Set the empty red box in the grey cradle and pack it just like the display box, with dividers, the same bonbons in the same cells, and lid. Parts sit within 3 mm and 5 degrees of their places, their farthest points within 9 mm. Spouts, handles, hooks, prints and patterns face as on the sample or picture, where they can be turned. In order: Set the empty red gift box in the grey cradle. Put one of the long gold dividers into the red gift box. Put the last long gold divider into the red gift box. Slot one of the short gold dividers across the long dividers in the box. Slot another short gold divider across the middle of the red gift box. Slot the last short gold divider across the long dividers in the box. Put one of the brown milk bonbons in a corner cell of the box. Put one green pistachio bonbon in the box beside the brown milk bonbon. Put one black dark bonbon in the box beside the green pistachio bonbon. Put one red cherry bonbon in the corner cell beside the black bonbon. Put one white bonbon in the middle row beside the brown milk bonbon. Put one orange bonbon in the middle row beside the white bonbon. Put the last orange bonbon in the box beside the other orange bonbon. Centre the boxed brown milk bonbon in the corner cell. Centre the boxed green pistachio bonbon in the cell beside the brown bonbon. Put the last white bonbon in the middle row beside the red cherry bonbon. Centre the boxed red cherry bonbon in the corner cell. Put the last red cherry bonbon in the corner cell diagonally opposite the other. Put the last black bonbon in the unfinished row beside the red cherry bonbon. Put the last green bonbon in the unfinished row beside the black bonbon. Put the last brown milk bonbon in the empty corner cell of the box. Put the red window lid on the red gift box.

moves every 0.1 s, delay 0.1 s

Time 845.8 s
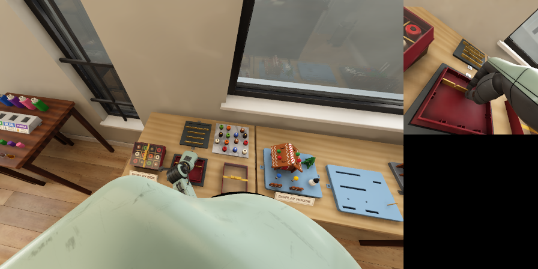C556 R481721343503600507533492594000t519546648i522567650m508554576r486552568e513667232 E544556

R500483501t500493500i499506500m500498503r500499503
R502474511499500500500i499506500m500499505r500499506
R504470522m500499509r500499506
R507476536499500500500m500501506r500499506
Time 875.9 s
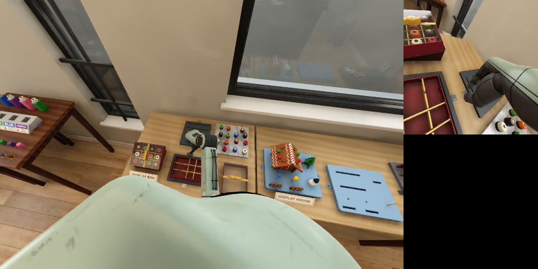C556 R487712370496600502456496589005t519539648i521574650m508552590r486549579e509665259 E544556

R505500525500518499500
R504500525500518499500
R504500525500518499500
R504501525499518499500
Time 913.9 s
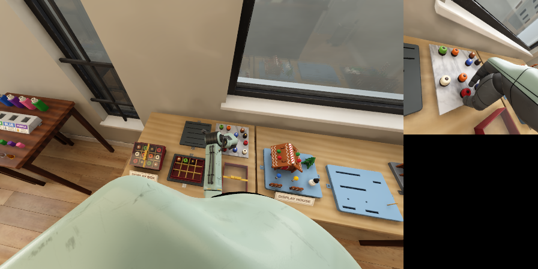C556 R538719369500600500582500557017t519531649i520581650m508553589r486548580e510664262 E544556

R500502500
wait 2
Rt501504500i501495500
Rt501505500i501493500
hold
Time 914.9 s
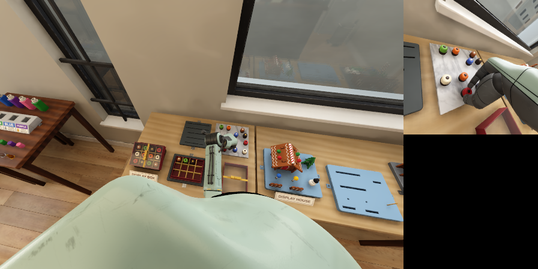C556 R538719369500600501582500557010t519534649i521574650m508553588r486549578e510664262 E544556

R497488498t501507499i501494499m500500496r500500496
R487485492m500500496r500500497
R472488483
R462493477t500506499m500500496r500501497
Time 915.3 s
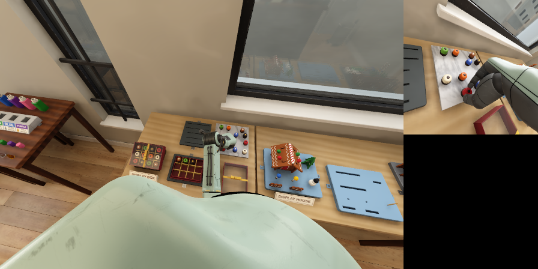C557 R529713364500600501582499557009t520535649i521574650m508553582r486549574e509665258 E544556

R459496475
R458497475499500500500
R458498475
R458499475
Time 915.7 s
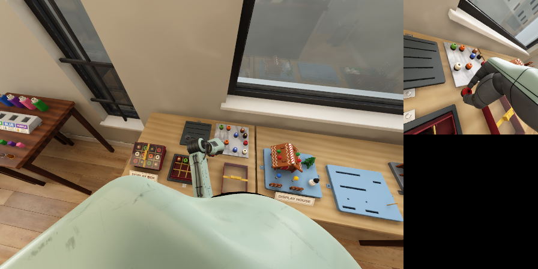C556 R513712354501600501582499557009t519535649i521574650m509553580r486550572e507666249 E544556

R459498476
R467500480
R479504487
R489505494
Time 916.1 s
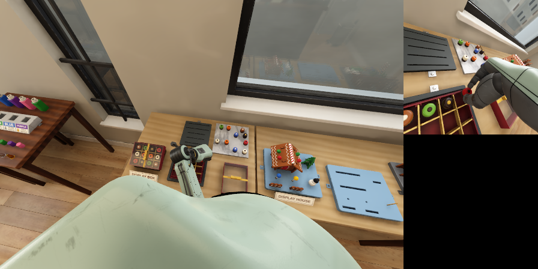C556 R499712346501600501582499557009t519535649i521574650m509553580r486550572e507667245 E544556

R496503498
hold
hold
hold
R501505500
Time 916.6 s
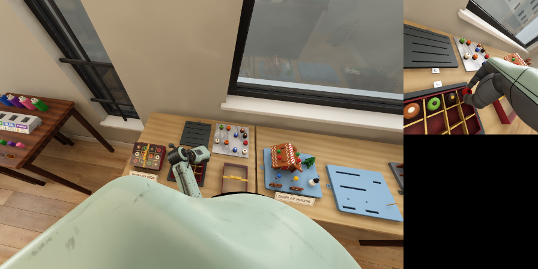C556 R498713346500600500582500557009t519535649i521574650m509553580r486550572e507667245 E544556

R502510500500500501500
R501512500
R500510500
R500506500
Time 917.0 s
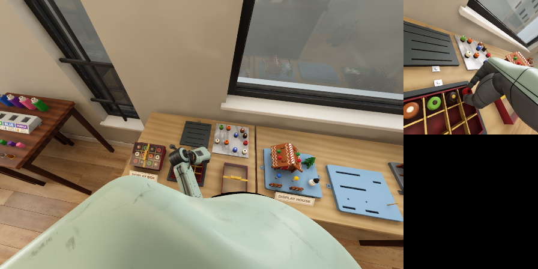C556 R498717346499600500582500557009t519535649i521574650m509553580r486550572e507667244 E544556

hold
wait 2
Rt500503499i500497499
Rt500499500i500499500
Ri500501500
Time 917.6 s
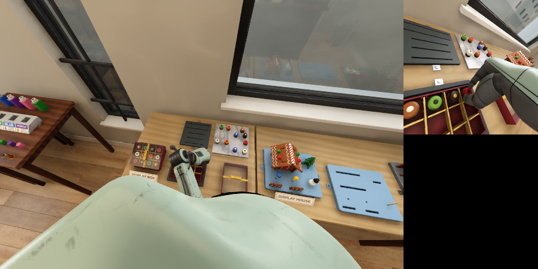C556 R499718346500600500582500557010t519534649i521574650m509553580r486550572e507667244 E544556

hold
Rt500499500i500501500
Ri500501500
Rt500495500i499506500m500500501
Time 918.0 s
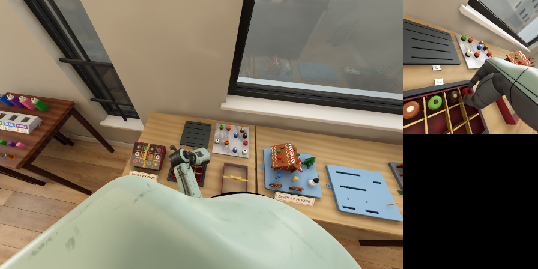C556 R499718346500600500582500557012t519533649i521576651m509553580r486550572e507667244 E544556

Rt500497500m500500503r500499504
Rt500499500r500499506
Rm500500503r500499506
Rm499500503r500500504
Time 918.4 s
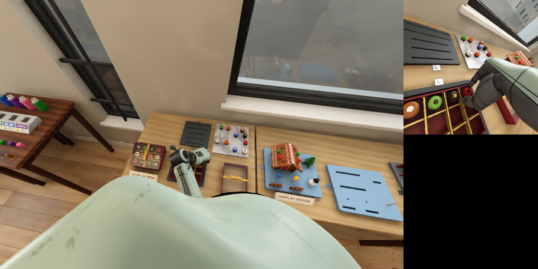C556 R499718346500600500582500557018t519531649i520582651m509553583r486548577e507667244 E544556

hold
R500494500m500500503
R501485501m500500503r500500501
R508481510
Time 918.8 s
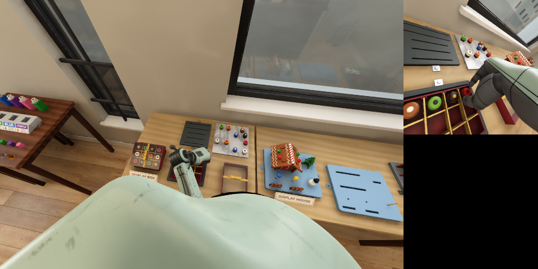C556 R499714346499600500582500557017t519531649i520582651m508553587r486548579e507667245 E544556

R519484525m500500502
R527491537m500500502
R530496542
R531498542
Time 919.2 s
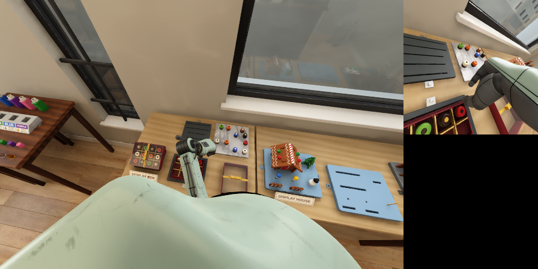C557 R511710362499600499582501557017t519531649i520582651m508552589r486548580e505666256 E544556

R531499541
R531501540501500499500
R530503540
R525506534
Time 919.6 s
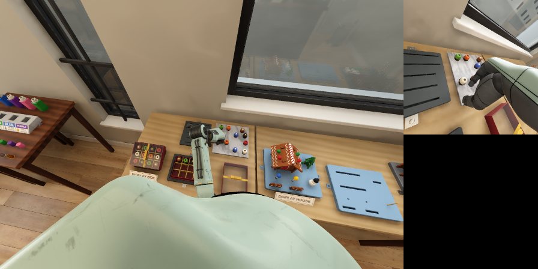C556 R524711380499600500582501557017t519531649i520582651m508552590r486548580e507662271 E544556

R516510522
R508509510
R502504503
hold
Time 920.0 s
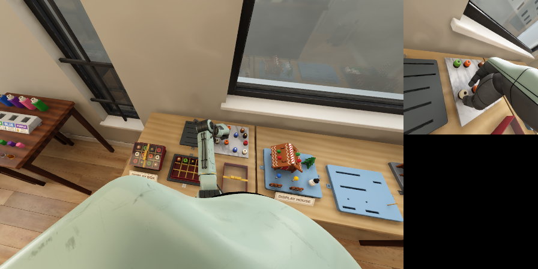C556 R528714384500600500582500557017t519531649i520582651m508552590r486548580e508660277 E544556

hold
hold
R499505500
R499510500
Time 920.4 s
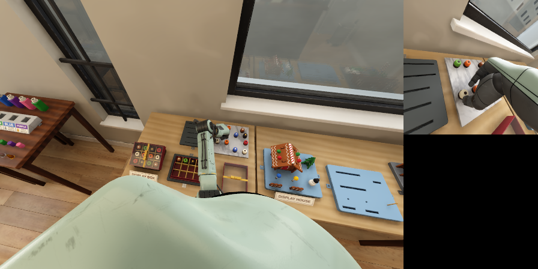C556 R527716384500600500582500557017t519531649i520582651m508552590r486548580e508660277 E544556

R500512500
R500510500
R500505500
hold
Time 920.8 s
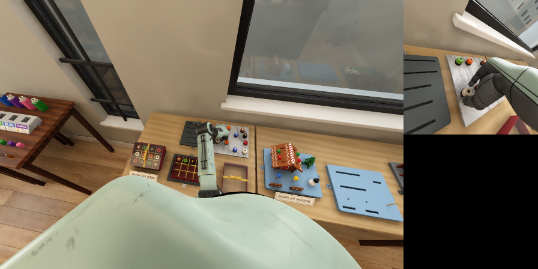C556 R527719384500600500582500557017t519531649i520582651m508552590r486548580e508660277 E544556

R500500500
hold
Rt500503500i500496500
Rt500506500i501493500
Rt500506500i501492500
Rt500506500i501492500
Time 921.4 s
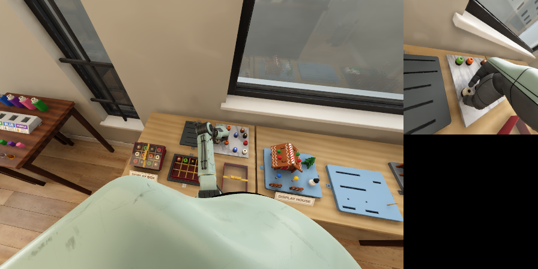C556 R527719384500600500582500557011t519535649i521577651m508552590r486548580e508660277 E544556

Rt500503499i500496499
Rt501506498i501493498m500500497r500500497
R500499499m500499496r500500496
R500490499t501509498i501492498
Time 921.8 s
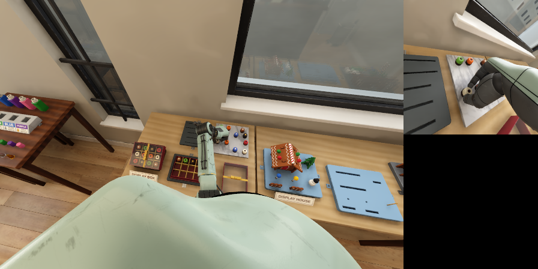C556 R527719384500600500582500557009t519535649i521575651m508553588r486549578e508660276 E544556

R497482498m500500496r500500497
R485479490m500500496r500500497
R472481481
R464487475m500500497r500501497
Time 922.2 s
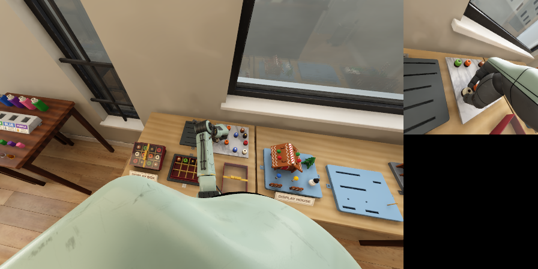C557 R521711379500600501582500557008t519536649i521575651m508552583r487549574e506661272 E544556

R461493472
R460497471499500500500
R459499471
R459500471
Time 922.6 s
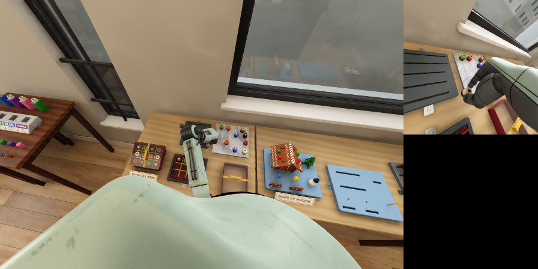C556 R506708369501600501582499557008t519536649i521575651m508552581r486550572e503664264 E544556

R459500471
R459500472
R459501471
R460501472
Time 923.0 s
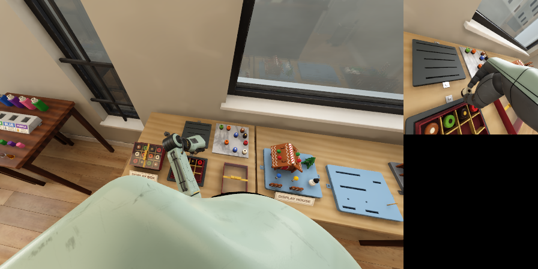C556 R486708355501600501582499557008t519536649i521575651m508552581r486550571e500665257 E544556

R459502472
R460504472
R464506474
R475510482
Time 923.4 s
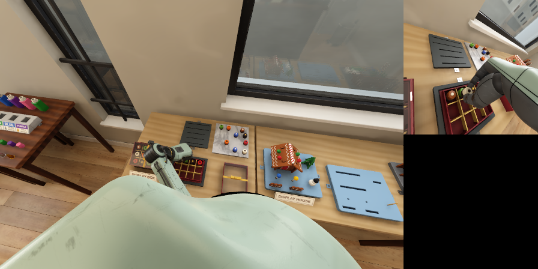C556 R469709343501600501582499557008t519536649i521575651m508552581r486550571e498665254 E544556

R488513491
R496509497
hold
hold
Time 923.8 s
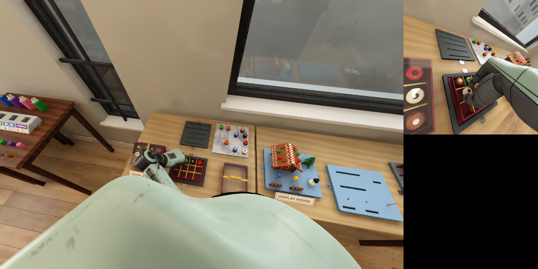C556 R465713341501600500582499557008t519536649i521575651m508552581r486550571e497665254 E544556

R500500500
R500501500
R500505500
R500510500500500501500
R500512500
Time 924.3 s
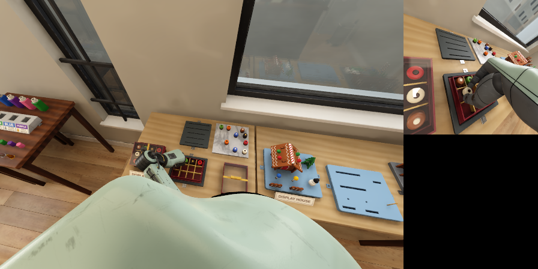C556 R465715341500600500582500557008t519536649i521575651m508552581r486550571e497665254 E544556

R501510500
R500505500
R500502500
hold
